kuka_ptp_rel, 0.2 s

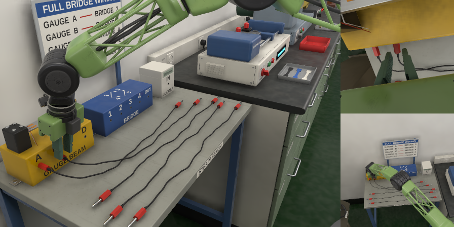R joints -11 67 54 -7 51 37, 1154 183 60, 16 -6 -99, -38 -93 0, 25. Torso joints 685. Base. Camera 831 842 542, 5 -88 -47, -100 -5 0

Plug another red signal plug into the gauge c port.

PTP_REL {A1 -0.39, A2 -2.74, A3 5.92, A4 2.09, A5 -4.12, A6 -12.68}
